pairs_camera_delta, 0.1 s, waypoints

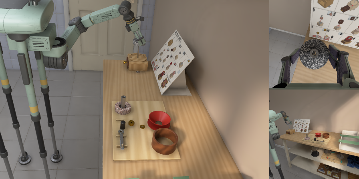R 33 -335 1645, 38 65 66, 35 56 -75, 86. Base. Camera 1710, 8 -82 -57

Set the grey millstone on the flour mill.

position x=-5 y=+49 z=+34 rotation rx=-0.5 ry=+0.6 rz=+0.0 grip=-9 | base forward=+0 left=+0 turn_left=+0.0
